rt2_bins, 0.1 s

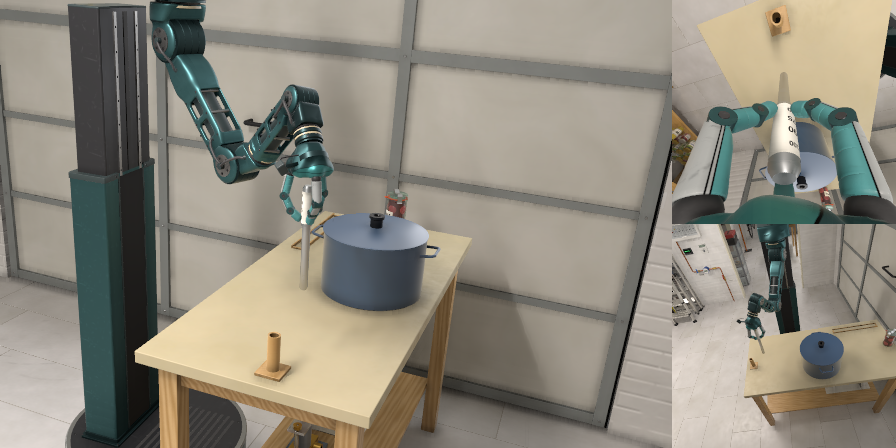R 513 -225 323, 1 -1 -100, -66 75 -1, 18, tips 0 -17 151, 15 9 151, -15 9 151. Base. Camera 957 -1524 793, -26 91 -33, 95 30 7

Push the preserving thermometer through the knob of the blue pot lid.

0 131 150 133 130 129 138 249 128 128 128 128 128 128 128 128 128 128 128 128
